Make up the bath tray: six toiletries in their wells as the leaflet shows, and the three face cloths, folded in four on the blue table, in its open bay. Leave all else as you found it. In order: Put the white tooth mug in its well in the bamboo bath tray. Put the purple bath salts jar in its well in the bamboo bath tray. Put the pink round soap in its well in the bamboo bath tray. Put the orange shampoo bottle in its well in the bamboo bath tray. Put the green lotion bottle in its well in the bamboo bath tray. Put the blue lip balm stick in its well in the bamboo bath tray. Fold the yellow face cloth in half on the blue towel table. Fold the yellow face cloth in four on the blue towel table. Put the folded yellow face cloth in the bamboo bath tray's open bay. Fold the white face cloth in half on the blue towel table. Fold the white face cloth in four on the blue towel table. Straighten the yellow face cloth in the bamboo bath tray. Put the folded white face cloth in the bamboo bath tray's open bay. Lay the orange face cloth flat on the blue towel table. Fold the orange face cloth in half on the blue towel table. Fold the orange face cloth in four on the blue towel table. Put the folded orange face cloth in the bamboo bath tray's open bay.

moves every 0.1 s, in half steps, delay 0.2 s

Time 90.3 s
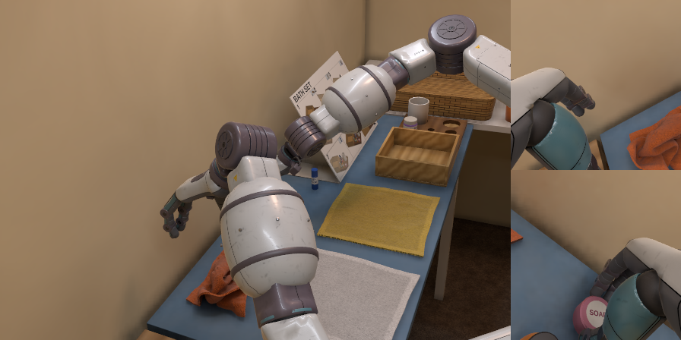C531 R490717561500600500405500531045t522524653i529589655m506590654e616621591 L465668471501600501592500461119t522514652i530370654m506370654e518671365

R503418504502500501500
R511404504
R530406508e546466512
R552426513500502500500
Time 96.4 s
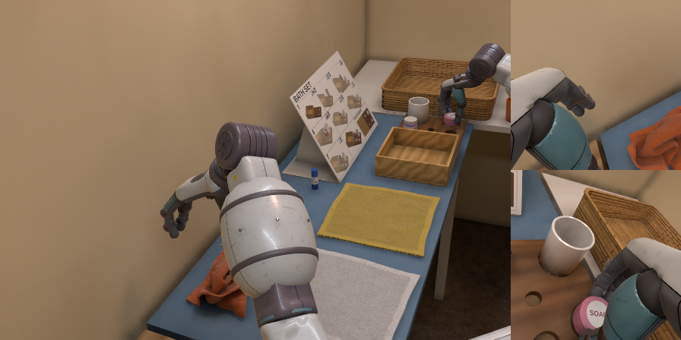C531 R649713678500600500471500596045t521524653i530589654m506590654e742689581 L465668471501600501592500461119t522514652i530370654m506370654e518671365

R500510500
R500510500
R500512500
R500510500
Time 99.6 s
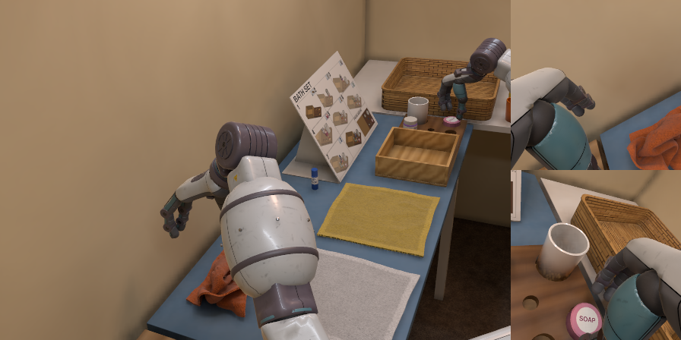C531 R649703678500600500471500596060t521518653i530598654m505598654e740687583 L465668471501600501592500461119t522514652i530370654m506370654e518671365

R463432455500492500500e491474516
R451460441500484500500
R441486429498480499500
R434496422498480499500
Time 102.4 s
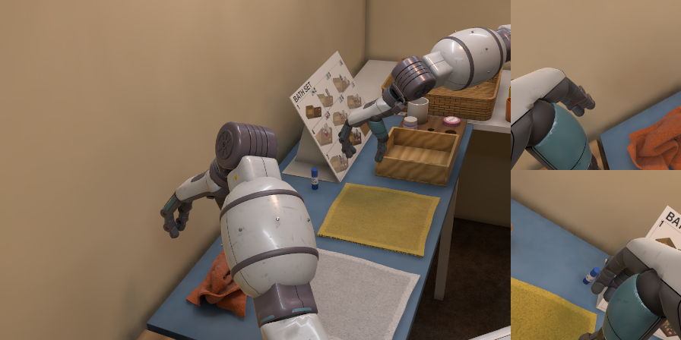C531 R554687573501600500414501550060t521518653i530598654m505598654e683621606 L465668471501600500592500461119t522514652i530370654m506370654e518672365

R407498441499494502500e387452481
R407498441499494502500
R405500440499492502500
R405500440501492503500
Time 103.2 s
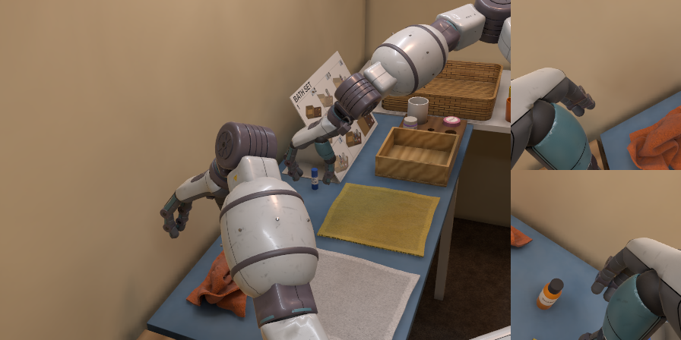C531 R517687549501600500409501541060t521518653i530598654m505598654e638604595 L465668471501600500592500461119t522514652i530370654m506370654e518671365

R444538464
R476544486
R497532501
hold
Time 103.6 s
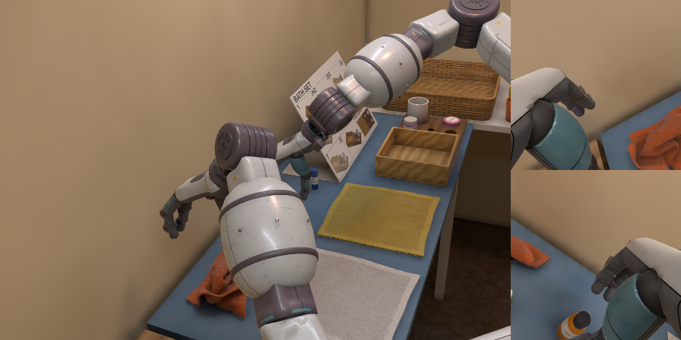C531 R505693541501600500408501539060t521518653i530598654m505598654e624605589 L465668471501600501592500461119t522514652i530370654m506370654e518671365

hold
hold
hold
hold
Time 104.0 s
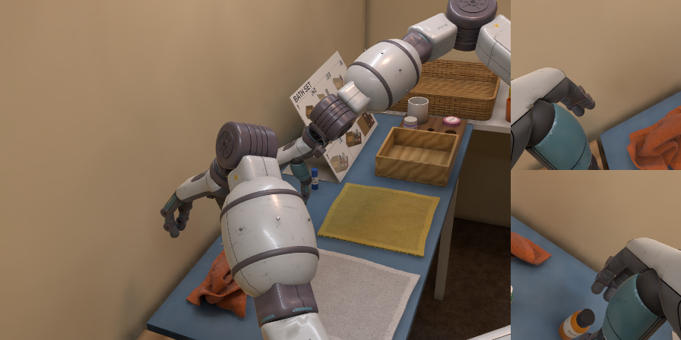C531 R505695541500600500408500539060t521518653i530598654m505598654e624606590 L465668471501600501592500461119t522514652i530370654m506370654e518671365

R500508500t500502500i500498500m500498500
R500516500t500505500i500495500m500495500
R498526499
R497532501t500504500i500495500m500496500
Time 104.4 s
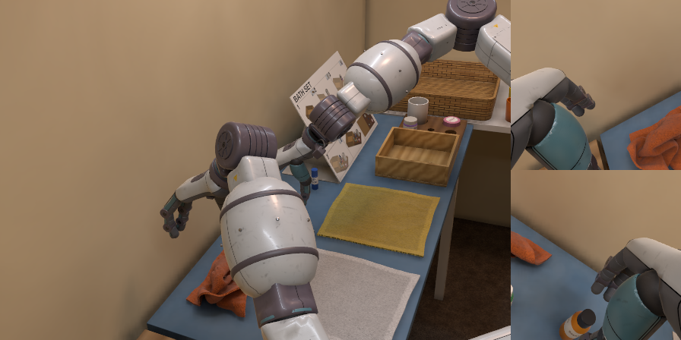C531 R505695541500600500408500539058t521519653i530597654m505597654e624606590 L465668471501600501592500461119t522514652i530370654m506370654e518671365

R497536501i500499500m500499500
R497536501501500503500t500506500i500497500m500498500e493522505
R498536499t500501500i500499500e493524505
R500536500t500502500i500498500
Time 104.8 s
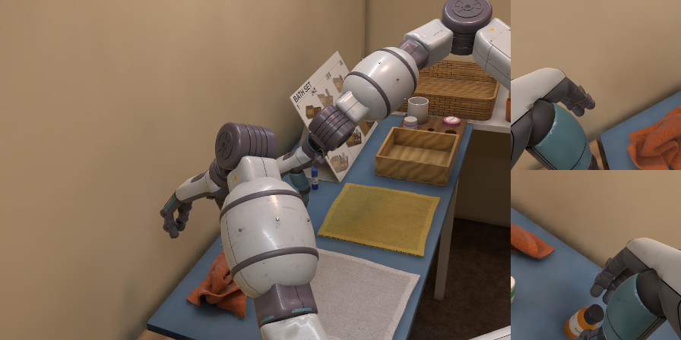C531 R505703541500600500408500539047t521524653i530592654m505592654e621609590 L465668471501600501592500461119t522514652i530370654m506370654e518671365

R498528499t500499500i500501500
R498520499t500499500
Ri500501500
R500504500
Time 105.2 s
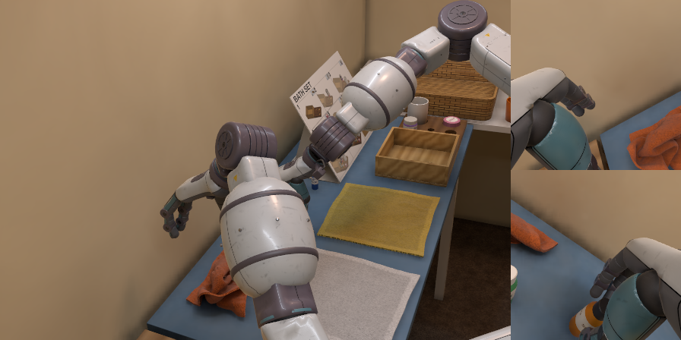C531 R504708541499600500408499539045t521526653i530591654m506591654e620612590 L465668471501600501592500461119t522514652i530370654m506370654e518672365

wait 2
Rt500504500i500497500m500497500
Rt500507500i500494500m500493500
Rt500510500i500491500m500490500
Rt500510500i500490500m500495500
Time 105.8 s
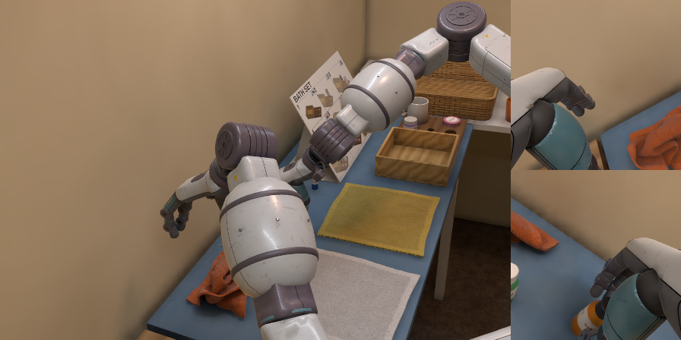C531 R504709541499600500408499539043t521527653i530590654m506589654e620613590 L465668471501600501592500461119t522514652i530370654m506370654e518672365

Rt500504500i500496500m500495500
Rt500499500i500501500m500499500
Rt500503498i500499499m500498499
Rt501507498i500496499m500498499
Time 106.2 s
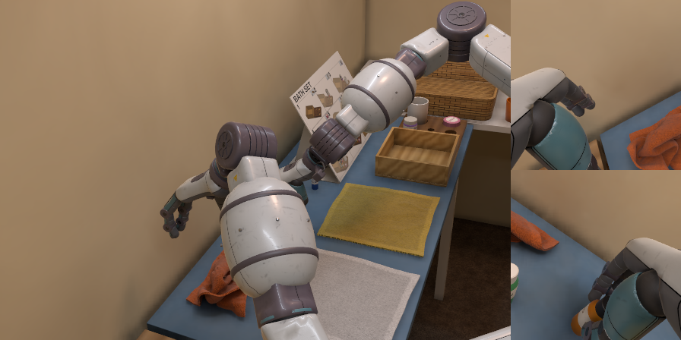C531 R504709541499600500408499539029t521533654i530582655m505583655e620613590 L465668471501600501592500461119t522514652i530370654m506370654e518672365

Rt500505499i500497500
hold
hold
Rt500505499i500497499m501497499
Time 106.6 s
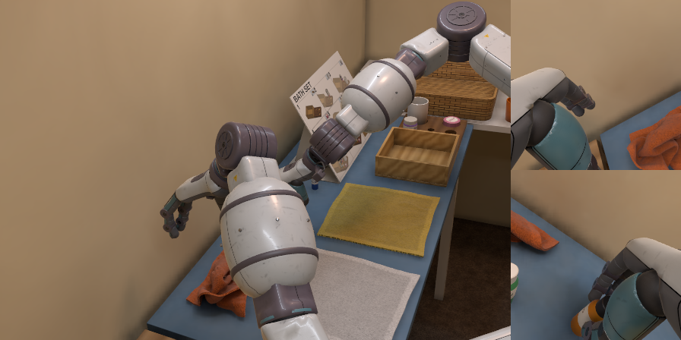C531 R504709541499600500408499539028t522534653i530582655m505582655e620613590 L465668471501600501592500461119t522514652i530370654m506370654e518672365

hold
Rt500506499
hold
R500498500
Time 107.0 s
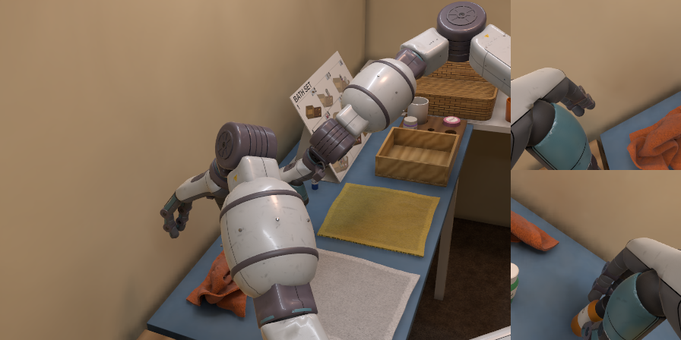C531 R504709541499600500408499539028t521534653i530581654m506582654e620613590 L465668471501600501592500461119t522514652i530370654m506370654e518672365

R502480501
R502458501
R503428502i500497499m500497499
R510412503498500499500t501507498
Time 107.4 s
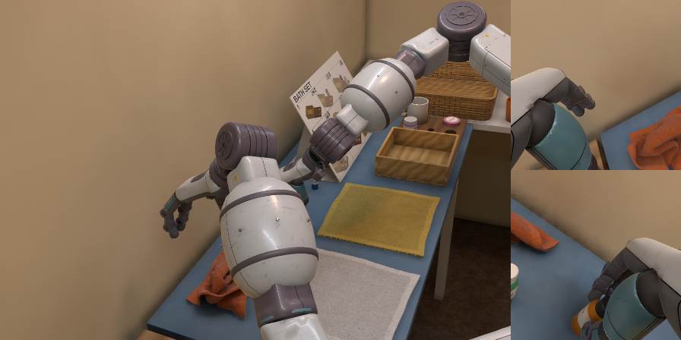C531 R504707542499600500408499539028t521534653i530582654m506582654e621611590 L465668471501600501592500461119t522514652i530370654m506370654e518672365

R531414515i500496499e552470513
R557432529499502497500
R577460543501506498500
R586480548501508498500
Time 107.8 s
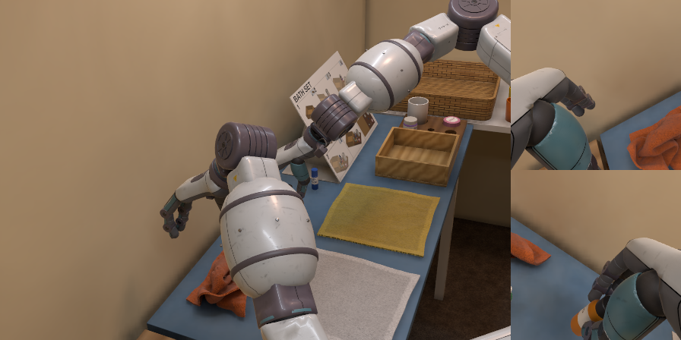C531 R507693542499600500408500539027t522534653i530582654m506582654e627605591 L465668471501600501592500461119t522514652i530370654m506370654e518672365

R590494548500508500500
R590496548500508500500e600522535
R590496548501506498500e601530533
R590498548499506497500
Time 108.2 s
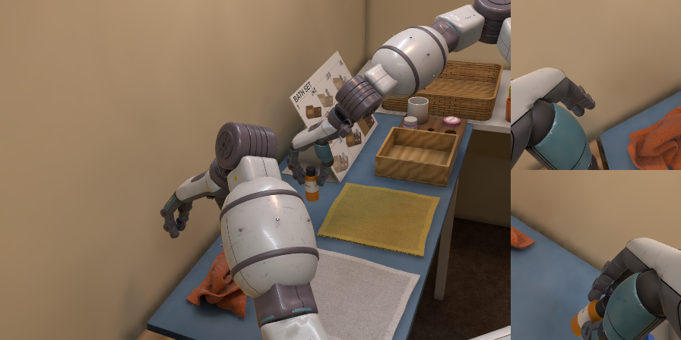C531 R523687551500600500410500543027t522534653i530581654m506582654e645605597 L465668471501600501592500461119t522514652i530370654m506370654e518671365

R590496548499506497500
R592496549501508498500
R590496548501508498500
R590496548501506498500
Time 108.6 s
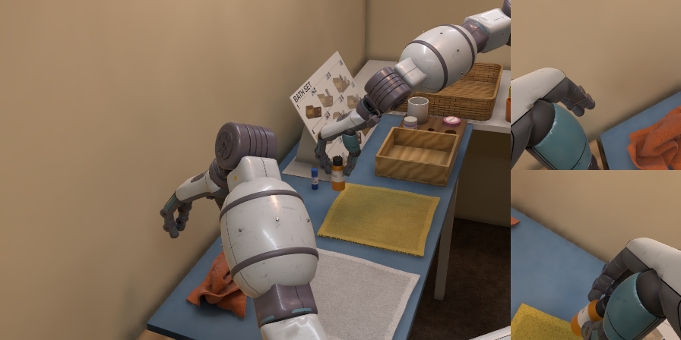C531 R542686561500600499412500547027t522534653i530581654m506582654e666612604 L465668471501600501592500461119t522514652i530370654m506370654e518672365

R589498549501506498500
R590496552501506498500
R588498556499506497500
R583498560499506497500
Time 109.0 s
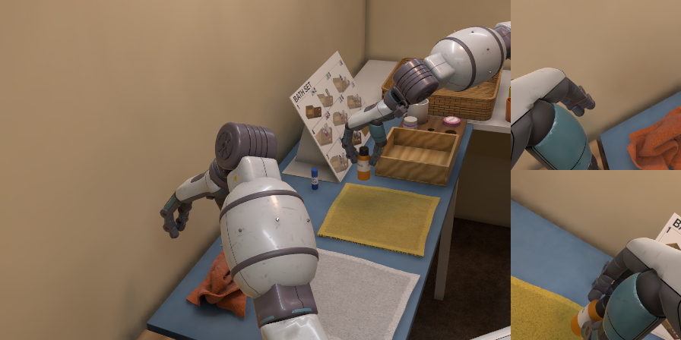C531 R560686570499600500414499551027t522534653i530581654m506582654e688624606 L465668471501600501592500461119t522514652i530370654m506370654e518672365

R578500566501506498500
R574500573501506498500
R569500577501506498500
R567500581501506498500e561588472
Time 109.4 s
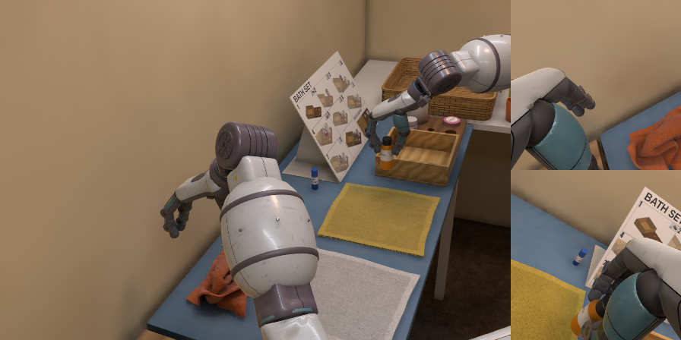C531 R577685582499600499416500554027t522534653i530581654m506582654e709643605 L465668471501600501592500461119t522514652i530370654m506370654e518672365

R566500580501506498500e558578470
R566500580e550572468
R566500580501504498500e545568468
R566500580501506498500e543558469
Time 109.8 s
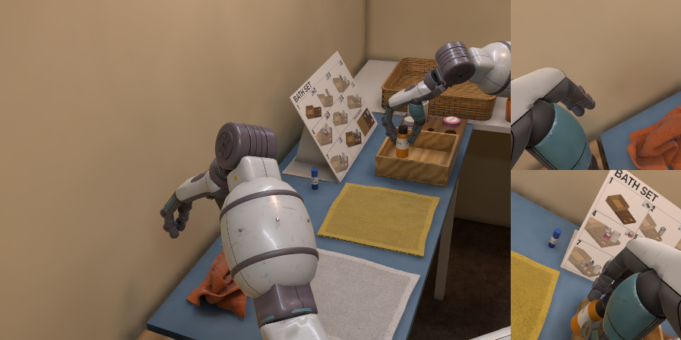C531 R592686599500600499418500558027t522534653i530581654m506582654e725666597 L465668471501600501592500461119t522514652i530370654m506370654e518672365

R566502580501506498500
R564500579501506498500
R566502580
R566500580502506501500
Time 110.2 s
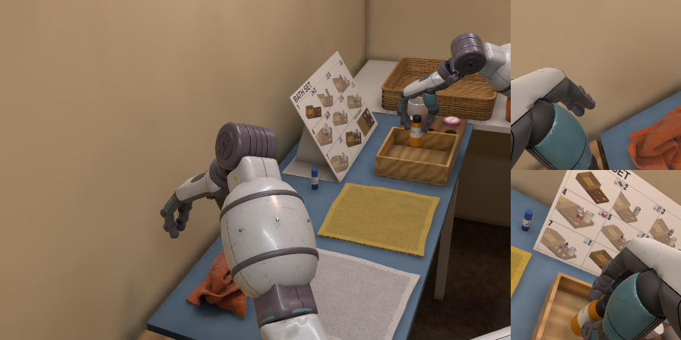C531 R605686615500600499420500560027t522534653i530581654m506582654e733678591 L465668471501600501592500461119t522514652i530370654m506370654e518672365

R566500580502506501500
R565500577
R565500577501504498500e516514484
R565500577501506498500
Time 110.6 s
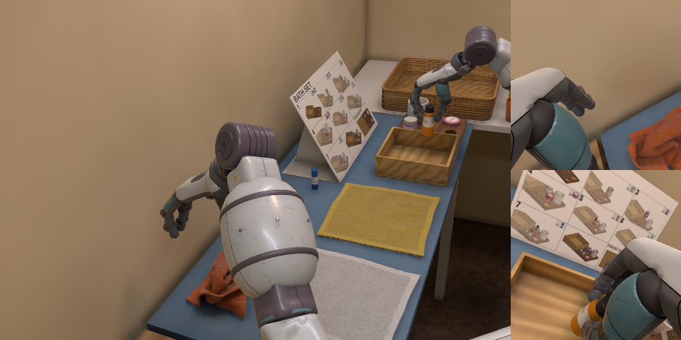C531 R619686631499600499422500563027t522534653i530581654m506582654e737686586 L465668471501600501592500461119t522514652i530370654m506370654e518672365

R564500579501506498500
R564502579501506498500
R564508579
R562516573503506499500
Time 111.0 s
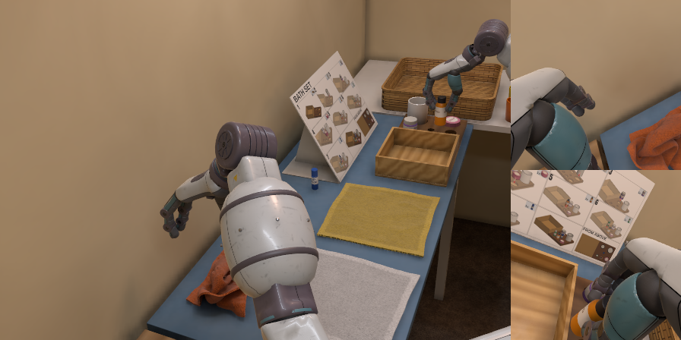C531 R632686647500600499424501565027t522534653i530581654m506582654e739688583 L465668471501600501592500461119t522514652i530370654m506370654e518672365

R549542557
R533566539
R516572520e517522477
R505556507e514514483
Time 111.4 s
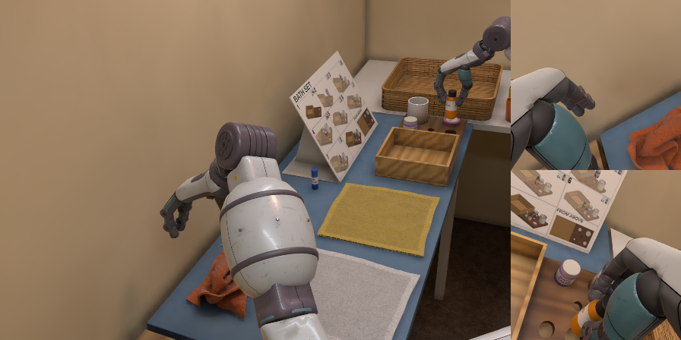C531 R643692660500600499426500568027t522534653i530581654m506582654e741692580 L465668471501600501592500461119t522514652i530370654m506370654e518672365

R501532498500500500500
hold
R498498499
hold
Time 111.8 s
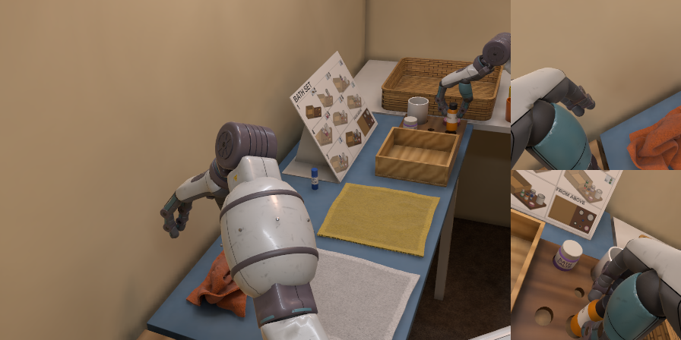C531 R644702662500600499426501568027t522534653i530581654m506582654e743694578 L465668471501600501592500461119t522514652i530370654m506370654e518672365

hold
R500502500
R500504500
R499506502
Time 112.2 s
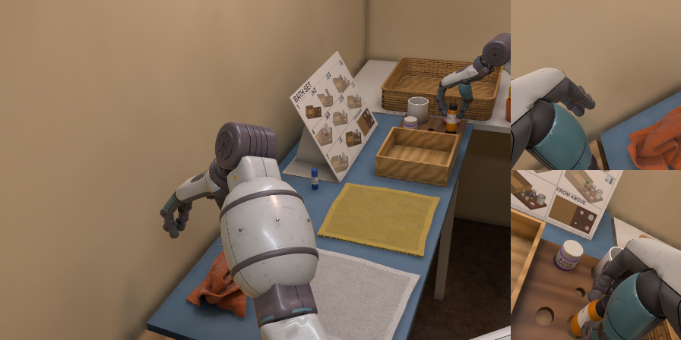C531 R644702662500600500426500568027t522534653i530581654m506582654e743694578 L465668471501600501592500461119t522514652i530370654m506370654e518672365

R497508501
R497510501502500501500
R497510501
R500510500
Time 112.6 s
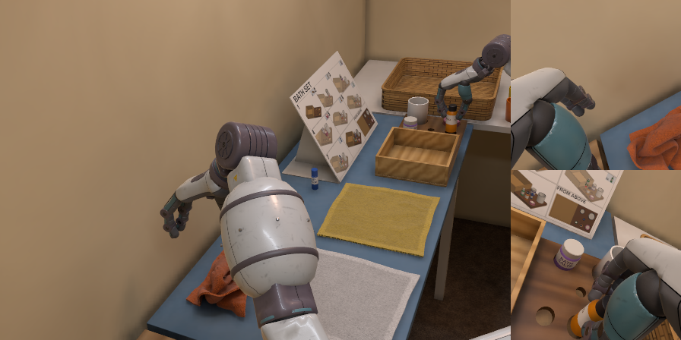C531 R644704662500600500426500568027t522534653i530581654m506582654e743695578 L465668471501600501592500461119t522514652i530370654m506370654e518672365

R500510500
R500512500
R500512500
R500510500
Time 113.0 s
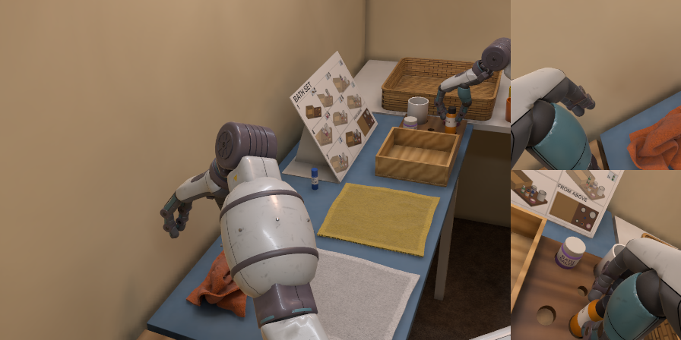C531 R643706662500600500426500568027t522534653i530581654m506582654e743695577 L465668471501600501592500461119t522514652i530370654m506370654e518672365

R500510500
R500510500
R500508500
hold
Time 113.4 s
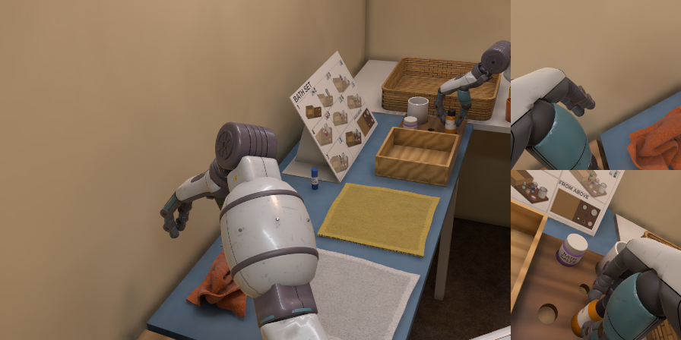C531 R643708662500600500426500568027t522534653i530581654m506582654e743696576 L465668471501600501592500461119t522514652i530370654m506370654e518672365

R500500500
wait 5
Rt500503500i500498500
Rt500501500i500499500m500499500
Rt500499500i500501500m500501500
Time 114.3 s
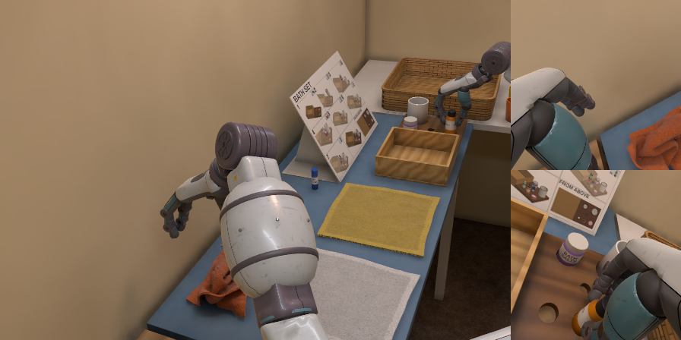C531 R644708662500600500426500568028t522534653i530581654m506582654e743696576 L465668471501600501592500461119t522514652i530370654m506370654e518672365

hold
Ri500502500m500502500
Rt500499500m500502500
Rt500496500i500505500m500505500
Rt500490500i500508500m500508500
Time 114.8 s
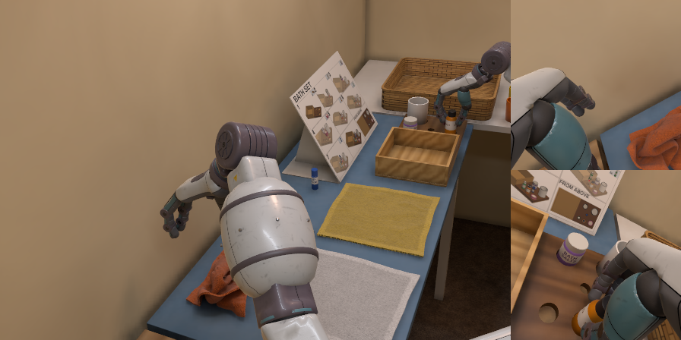C531 R644708662500600500426500568031t522532653i530583654m506584655e743696576 L465668471501600501592500461119t522514652i530370654m506370654e518672365

Rt500492500
Rt500496500
Ri500502500
hold
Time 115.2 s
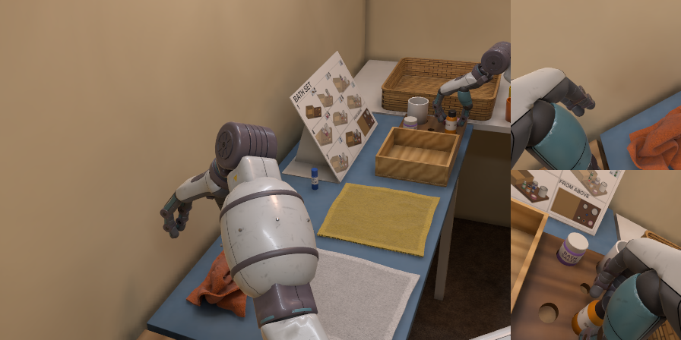C531 R644708662500600500426500568048t522524653i530592654m506592655e743696576 L465668471501600501592500461119t522514652i530370654m506370654e518672365

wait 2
R498478499
R498454499
R497422498500502500500
R493406492
R475410470499500497500
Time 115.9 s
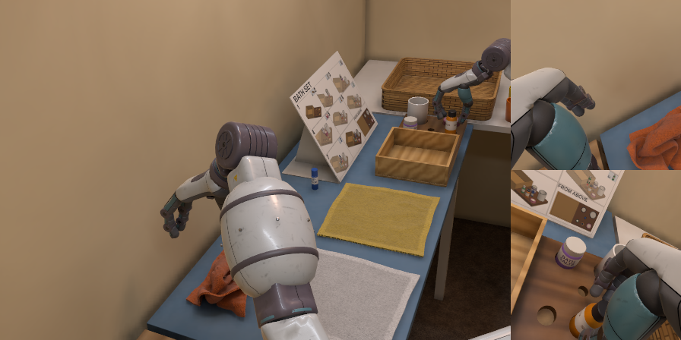C531 R643702662500600500426499568048t522524653i530592654m506592655e742694579 L465668471501600501592500461119t522514652i530370654m506370654e518672365

R456432448499496497500
R440464430500494500500
R433488419500492500500
R430502416500490500500e495486509
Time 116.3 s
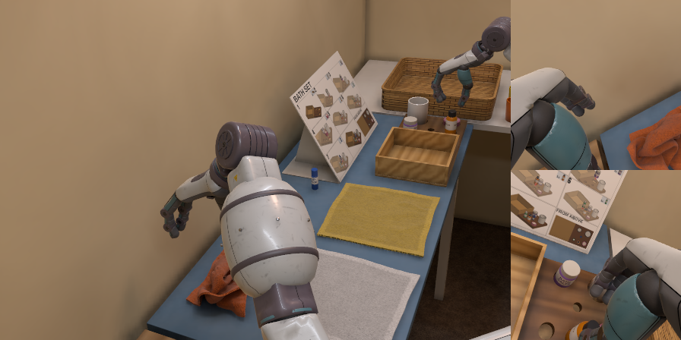C531 R637686655500600500426500567048t522524653i530592654m506592655e739688583 L465668471501600501592500461119t522514652i530370654m506370654e518672365

R428502415498490499500e492478514
R430504416497492501500e492478514
R428502415499492502500
R431504414499492502500
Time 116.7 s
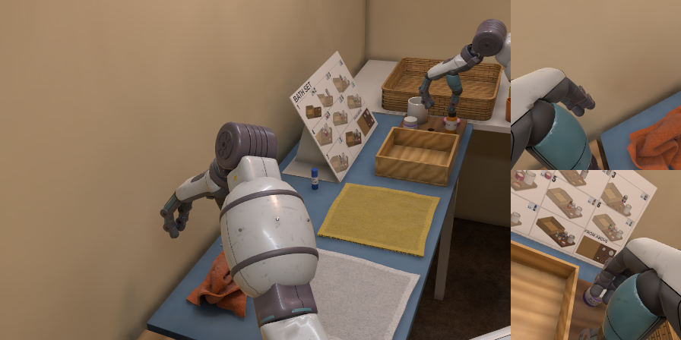C531 R623686638501600501422500563048t522524653i530592654m506592655e737685586 L465668471501600501592500461119t522514652i530370654m506370654e518672365

R431504414499492502500
R430504416497492501500
R428502415497492501500
R428502415499492502500
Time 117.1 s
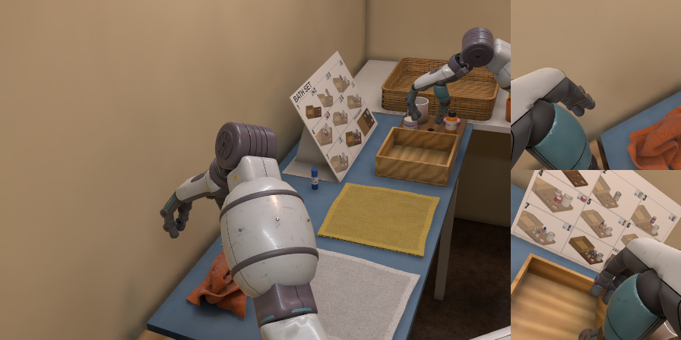C531 R611686622500600501419500559048t522524653i530592654m506592655e734681589 L465668471501600501592500461119t522514652i530370654m506370654e518672365

R428502415499492502500
R428504415499492502500
R428502415500492500500
R430504416500492500500
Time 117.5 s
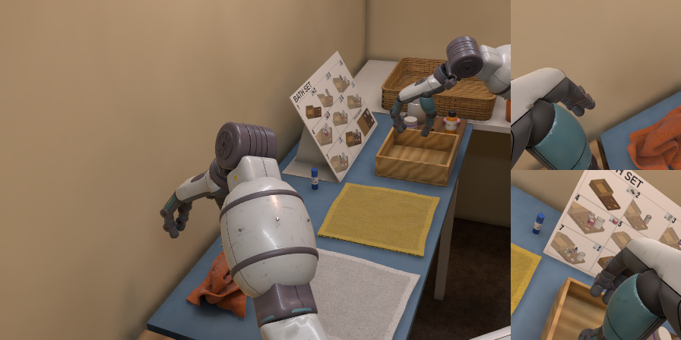C531 R595687603500600501416500554048t522524653i530592654m506592655e725667597 L465668471501600500592500461119t522514652i530370654m506370654e518672365

R428502415497492501500
R428504415497492501500
R427502418499492502500
R423502421499492502500e410398518
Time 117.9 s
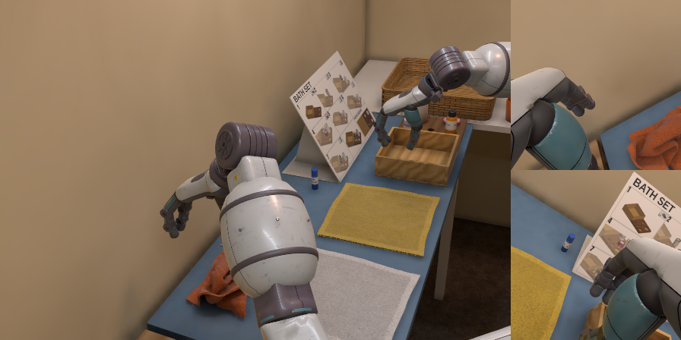C531 R581687586501600500413501550048t522524653i530592654m506592655e712648604 L465668471501600500592500461119t522514652i530370654m506370654e518672365

R419502423499492502500
R416502424497490501500
R415500426499490502500
R414500427499492502500
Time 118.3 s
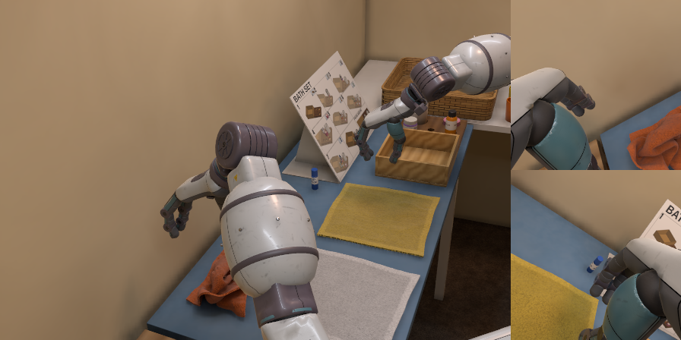C531 R565688570501600501411501545048t522524653i530592654m506592655e691626606 L465668471501600500592500461119t522514652i530370654m506370654e518671365

R416500428499492502500e384436486
R416500428499492502500
R416502428499492502500
R414500427499492502500
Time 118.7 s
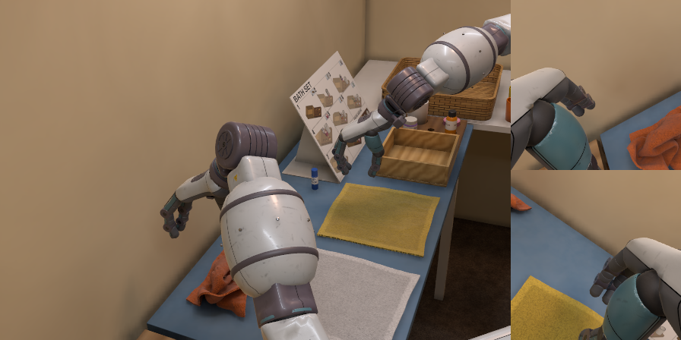C531 R551688557501600501408501540048t522524653i530592654m506592655e673614604 L465668471501600500592500461119t522514652i530370654m506370654e518671365

R415500426499492502500
R415500426499492502500e392472463
R417502427499492502500e396480461
R416502428499490502500e400486458
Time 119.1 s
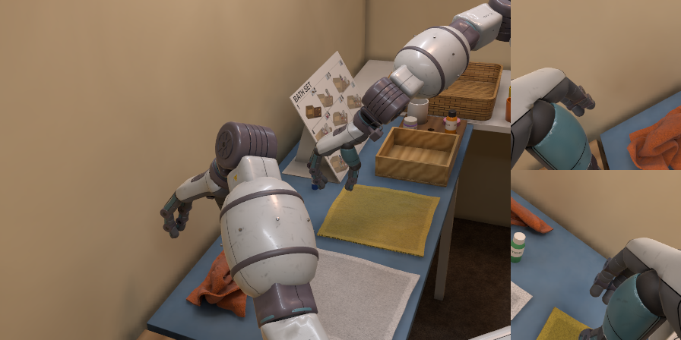C531 R532688541501600501406501534048t522524653i530592654m506592655e644602596 L465668471501600500592500461119t522514652i530370654m506370654e518671365

R416502428499490502500e402494457
R417500427499492502500e405520465
R419502428499492502500e407546474
R420510430499492502500e409560475
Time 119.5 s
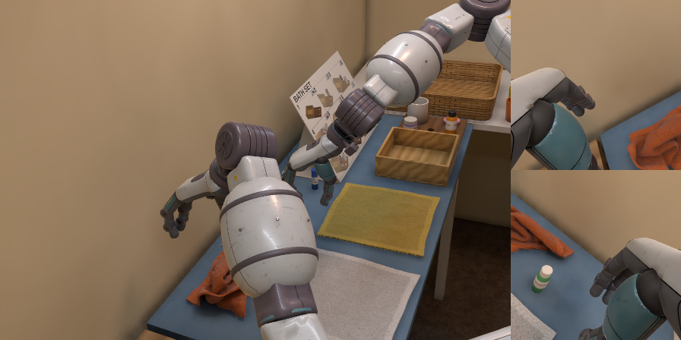C531 R517689528501600500404501529048t522524653i530592654m506592655e629600589 L465668471501600500592500461119t522514652i530370654m506370654e518672365

R423520437499492502500e413570475
R448536457e440562485
R477544480e471544498
R497530498
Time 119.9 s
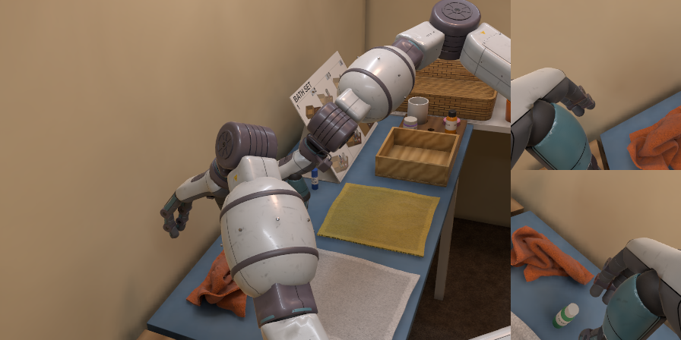C531 R499691512501600500403501523048t522524653i530592654m506592655e607614582 L465668471501600500592500461119t522514652i530370654m506370654e518672365

hold
R502500501
hold
hold
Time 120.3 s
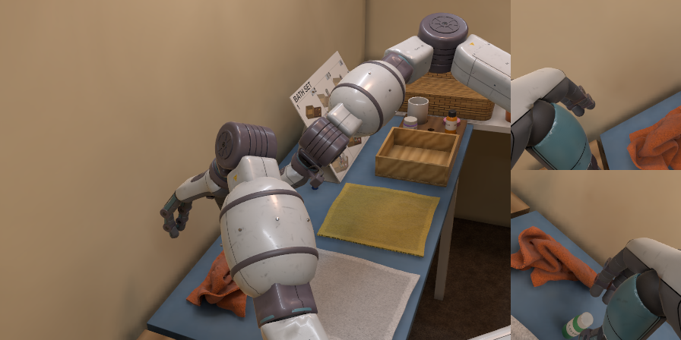C531 R498696511501600500403501523048t522524653i530592654m506592655e606616583 L465668471501600501592500461119t522514652i530370654m506370654e518671365

hold
R500506500t500502500i499499500m500498500
R500514500t500505500i499496500m500495500
R500524500
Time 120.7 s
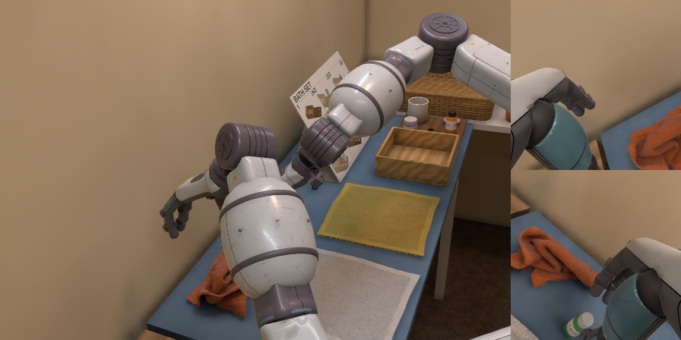C531 R498697511500600500403500523048t522524653i530592654m506592655e606617583 L465668471501600501592500461119t522514652i530370654m506370654e518671365

R500530500t500501500i501500500m500499500
R500532500t500504500i500498500m500499500
R500534500t500499500i500501500e495522504
R499534497499498502500t500502500i500498500m500498500e494528503
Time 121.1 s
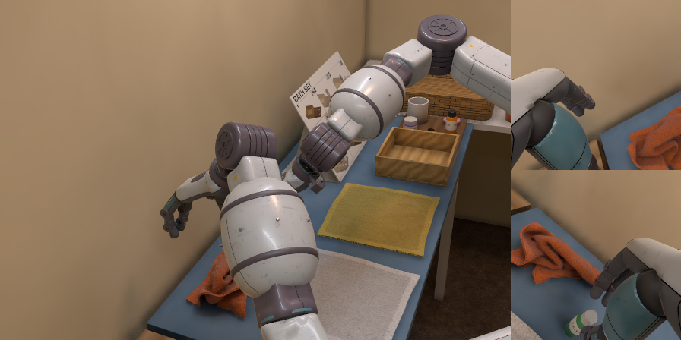C531 R498702511500600500403500523041t522528653i530589654m506588655e605619583 L465668471501600501592500461119t522514652i530370654m506370654e518672365

R498532499t499499500m500499500e494530503
R500526500m500501500
R500518500m500501500
R500510500
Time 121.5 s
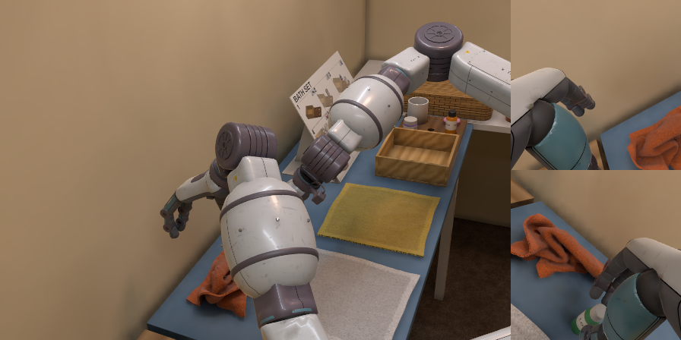C531 R497708511500600500402500522038t522529653i530588654m506586655e604624583 L465668471501600501592500461119t522514652i530370654m506370654e518672365

R500504500
hold
hold
hold
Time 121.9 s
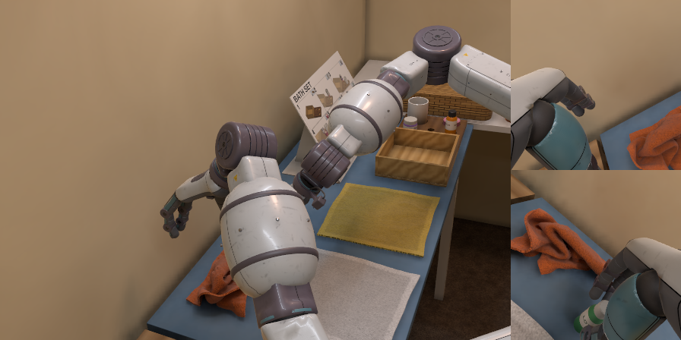C531 R497710511500600500402500522039t521528653i530587654m506587655e604625583 L465668471501600501592500461119t522514652i530370654m506370654e518672365

Rt500503500i500497500m500496500
Rt500507500i500494500m500493500
Rt500510500i500491500m500490500
Rt500511500i500490500m500495500
Rt500503500i500495500m500495500
Rt500499500i499500500m500499500
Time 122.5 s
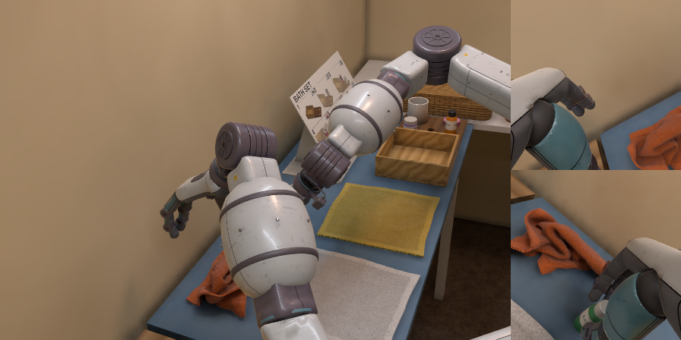C531 R497710511500600500402500522026t521535653i530582654m506581655e604625584 L465668471501600501592500461119t522514652i530370654m506370654e518672365

Rt500503499i500499499m500498499
Rt501508498i500496499m500498499
Rt501505498i500498499
Rt500505499i500497499
